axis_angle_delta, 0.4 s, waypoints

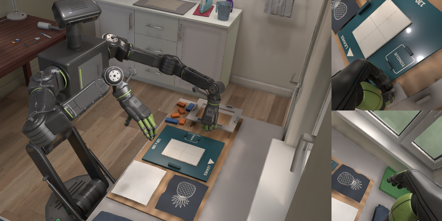R 485 -207 373, 0 0 -100, 100 0 0, 96, tips 15 -12 123, 21 106 124, 4 106 125, -13 107 122, -28 104 102. L 569 309 78, -3 42 -91, -7 91 42, 5, tips 15 -37 124, 21 -59 125, 4 -56 125, -12 -52 122, -28 -54 109. Base. Camera 1011 -1075 1181, -36 73 -58, 88 47 5

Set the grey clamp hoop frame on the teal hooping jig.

right position: 0.0 0.0 0.0; rotation: 0.22 -0.97 -0.12 0.1
left position: 0.1 0.0 2.2; rotation: 0.71 0.07 0.70 2.1; gripper: 0.0; thumb: 0.2 -2.2 -0.9; index: -0.1 1.3 -0.5; middle: 0.0 0.7 -0.3; ring: 0.0 0.0 0.0; little: 0.0 0.0 0.0
base: 0.0 0.0 0.0
